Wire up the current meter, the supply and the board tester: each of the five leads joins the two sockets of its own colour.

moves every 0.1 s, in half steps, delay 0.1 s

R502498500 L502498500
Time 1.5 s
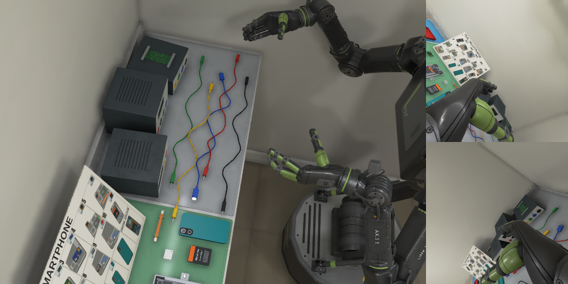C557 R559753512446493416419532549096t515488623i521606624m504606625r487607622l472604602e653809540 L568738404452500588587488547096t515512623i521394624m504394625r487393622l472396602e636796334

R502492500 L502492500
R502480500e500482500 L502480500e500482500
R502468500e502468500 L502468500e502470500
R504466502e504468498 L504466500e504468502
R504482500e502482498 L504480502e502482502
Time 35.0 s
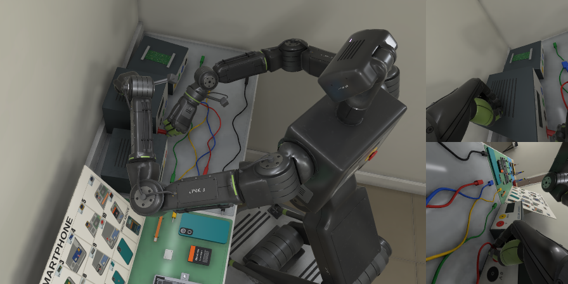C557 R491827469442581504488496401000t520537625i518554626m507545562r489543556l478542551e587778515 L463796479496600506541507409000t514462623i516444626m506456575r490460566l479461559e482773383

R469500519 Li500500499
R473500517 Lt506505502
R477500516 Lt506505503
R480500514 Li500500501
R484502511
R486502512
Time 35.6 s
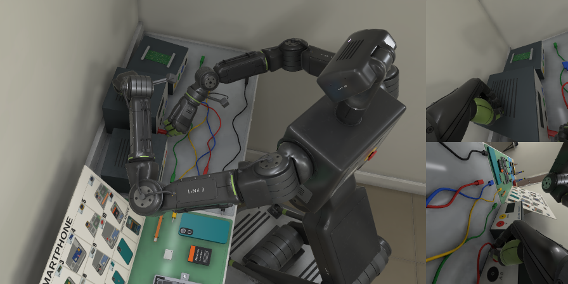C557 R491827469441581505487497401000t519538625i518554626m507545562r489543556l478542551e588778516 L463796479497600506541507409000t515462625i516443626m506456575r490460566l479461559e482773383

R490502510
R491502508 L501544502
R495502506 L503542501
R499502506
R501502504 Lt503504501
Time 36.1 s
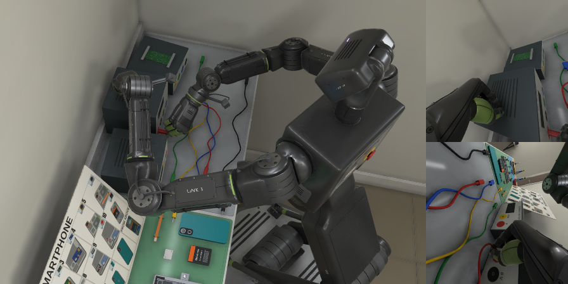C557 R492828469440580506487497401000t518538625i517554626m507545562r489543556l478542551e589778517 L463796479497600506541507409000t516463625i516444626m506456575r490460566l479461559e482773383

R505502504
L503540501
R502502503 Lt502504501
hold
hold
L506522505t501503501
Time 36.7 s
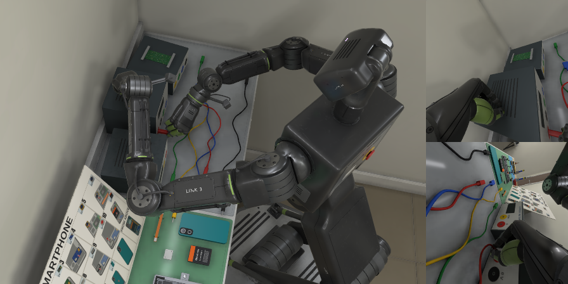C557 R492828469440580506486497401000t516538625i517554626m507545562r489543556l478542551e590778518 L462796479497600506541507409000t517463625i516444626m506456575r490460566l479461559e482773383

R504500502t500508497i501492497m500500503r500499502l500500501 L506504513
R514486503500504500500t499494499i499507499m500499508r500499504l501498505 L511484534499502498500t501503501
R527470503500512500500t499487499i498515499m500500508r501498508l501497507e515470529 L519468555500504500500
R537456511500522500500t499485500i498516499m500500506l501498504e523460537 L525466575501506502500t499498499
R539452517500530500500t500490501i499513499r500500504 L530478589501506502500t499497499
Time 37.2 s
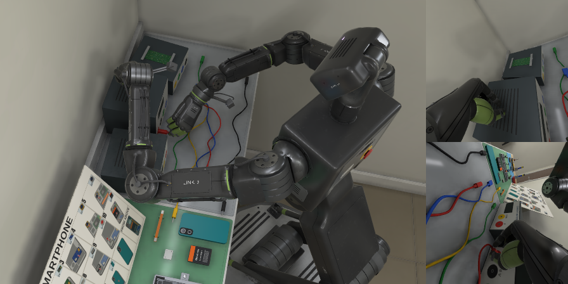C557 R496823471441580511477497403012t515528624i515566626m507544570r490540563l479539557e594773523 L465792491499600504538505408000t517466625i516444626m506456575r490460566l479461559e482771395

R529462524500534500500i500504500m499500502r500500502l500500502 L529486597500506500500t498497499
R517476532500538500500m499500502r500500502l500500502 L527490598500506500500
R512482538500538500500 L525494595500506500500
R512482538500540500500m500500502l501500501 L526502589501506502500
R513484537500540500500 L525522578501506502500
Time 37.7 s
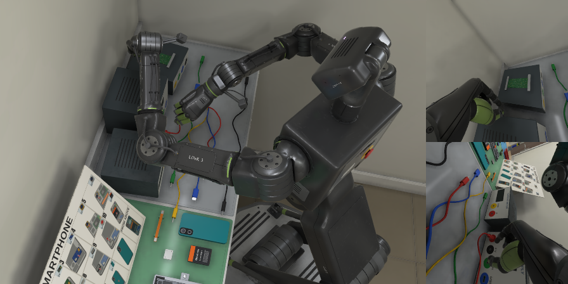C557 R501816481448580531446497416018t515524625i515570626m506544573r490540566l479539559e601774527 L472790517499600504533504406000t515463625i516444626m506456575r490460566l479461559e488767420

R513488540500540500500 L521542561
R513496540500538500500m500500501 L512564542500502500500
R512504538500538500500 L509576528502502499500
R510508539500538500500 L507566514503502501500
R511508541500538500500 L503544505
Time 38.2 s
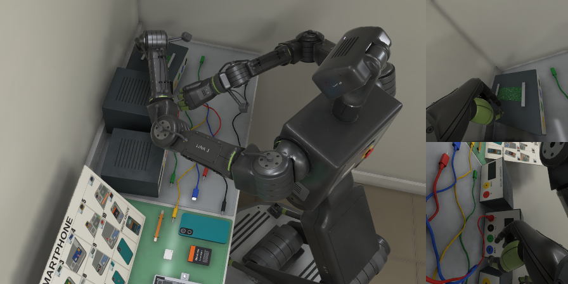C557 R505816493463580547419497441018t515524625i515570626m506544574r490540566l479539559e605780526 L476807528500600504530504405000t515463625i516444626m506456575r490460566l479461559e496772429

R511508541500540500500 L501520502
R511508541501540502500
R511508541503538501500
R511508541502538499500
R511506541500538500500
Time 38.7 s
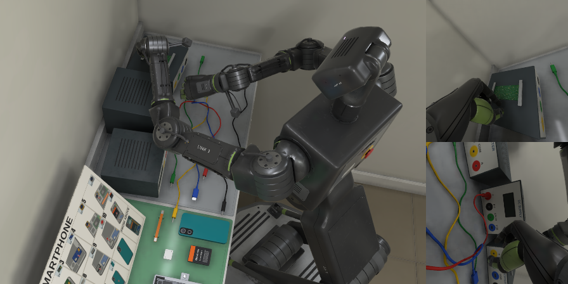C557 R509818505482580557403497474018t515524625i515570626m506544574r490540566l479539559e605786522 L476810529499600504530504405000t515463625i516444626m506456575r490460566l479461559e496773429

R511508541500538500500
R511514541502536499500
R511518541502532499500
R510528539500528500500
R511536536500524500500e500510493
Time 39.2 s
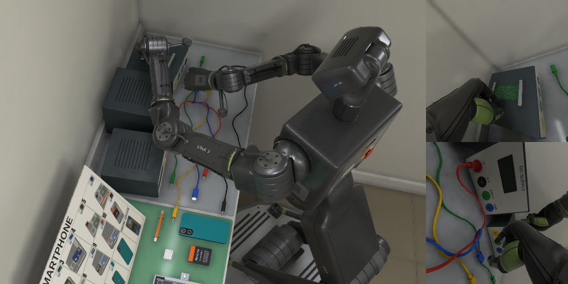C557 R512823516502580560400497506018t515524625i515570626m506544574r490540566l479539559e604790519 L475810529499600504530504405000t515463625i516444626m506456575r490460566l479461559e496773429

R509532528500518500500e501506497
R506524520501510502500
R504512509501504502500
hold
R502498499
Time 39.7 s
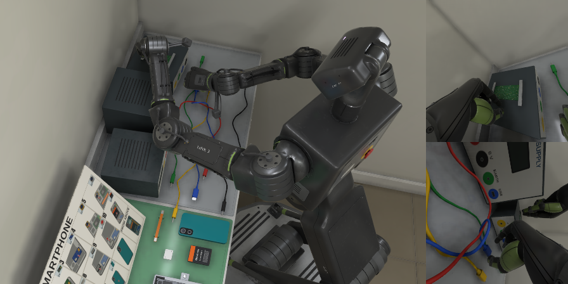C557 R514829521507580559401497515018t515524625i515570626m506544574r490540566l479539559e605791519 L475810529499600504530504405000t515463625i516444626m506456575r490460566l479461559e496773429

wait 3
R503498498
R504496495
R504494495
hold
hold
R502498499
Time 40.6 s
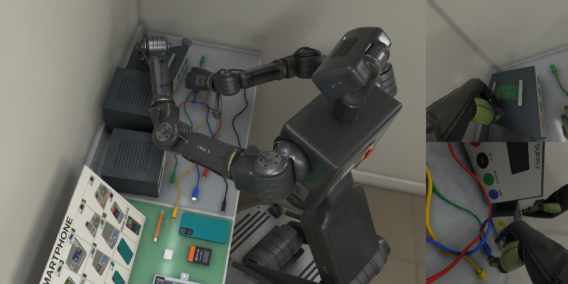C557 R514829521507580559401497515018t515524625i515570626m506544574r490540566l479539559e605791519 L475810529499600504530504405000t515463625i516444626m506456575r490460566l479461559e496773429

hold
L503502498
L503506498
L502510499
L500512500
L502512499
L502512499
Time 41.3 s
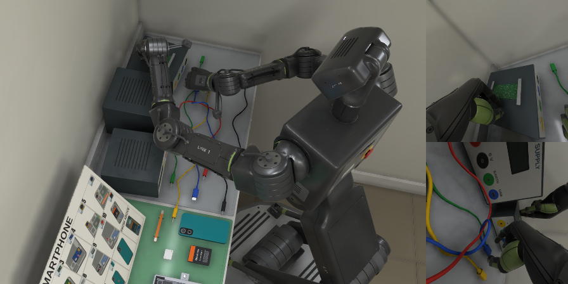C557 R514829521507580559401497515018t515524625i515570626m506544574r490540566l479539559e605791519 L475812529499600504530504405000t515463625i516444626m506456575r490460566l479461559e497774429

L502512499
L502516499
L502522499
L502528499
Lt501499500
